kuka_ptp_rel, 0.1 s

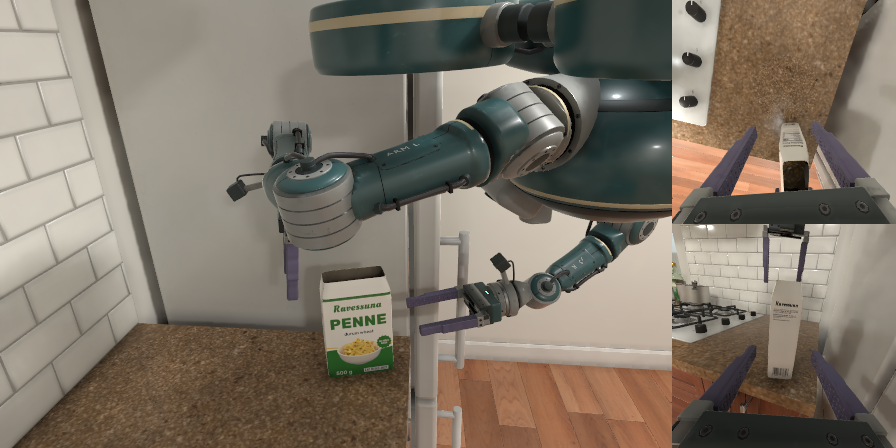R joints 7 14 -81 82 -123 -22 -44, 208 160 92, 48 87 -9, 88 -48 0, 80. L joints 40 75 -37 110 75 -98 -88, 300 364 205, 4 9 -100, 90 -43 0, 80. Torso joints 741. Camera -292 653 555, 78 -51 -37, -57 -82 -7

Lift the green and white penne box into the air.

R: PTP_REL {A1 0.43, A2 -0.86, A3 -0.11, A4 -1.02, A5 0.01, A6 -0.03, A7 0.29}
